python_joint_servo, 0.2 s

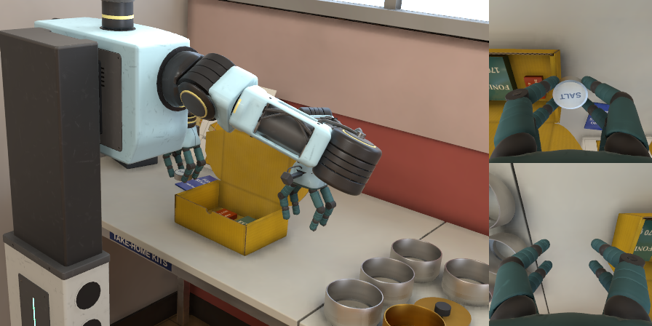R joints 30 70 -48 127 67 -88 -39, 358 -271 915, 0 0 -100, 1 100 0, 58, tips 19 -37 131, 19 37 131, -19 37 131, -19 -37 131. L joints 39 41 -61 120 54 -100 -24, 366 131 898, 0 0 -100, 1 100 0, 30, tips 19 23 131, 19 -24 131, -19 -24 131, -19 23 131. Torso joints 759. Base. Camera -744 -1010 1520, 72 60 -35, 66 -75 6
right.servo_j([0.523, 1.228, -0.839, 2.220, 1.162, -1.532, -0.679])
right.gripper.move(0.058)
right.move_thumb(0.019, -0.037, 0.131)
right.move_index(0.019, 0.037, 0.131)
right.move_middle(-0.019, 0.037, 0.131)
right.move_ring(-0.019, -0.037, 0.131)
left.servo_j([0.678, 0.716, -1.061, 2.101, 0.939, -1.751, -0.427])
left.gripper.move(0.030)
left.move_thumb(0.019, 0.023, 0.131)
left.move_index(0.019, -0.024, 0.131)
left.move_middle(-0.019, -0.024, 0.131)
left.move_ring(-0.019, 0.023, 0.131)
torso.move(0.759)
base.move(0.000, 0.000, 0.000)

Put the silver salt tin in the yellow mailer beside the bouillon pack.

right.servo_j([0.522, 1.230, -0.838, 2.221, 1.163, -1.529, -0.680])
right.move_middle(-0.019, 0.038, 0.131)
left.servo_j([0.706, 0.490, -1.150, 2.019, 0.860, -1.806, -0.307])
left.gripper.move(0.015)
left.move_thumb(0.019, 0.018, 0.130)
left.move_index(0.019, -0.016, 0.129)
left.move_middle(-0.019, -0.016, 0.129)
left.move_ring(-0.019, 0.016, 0.129)
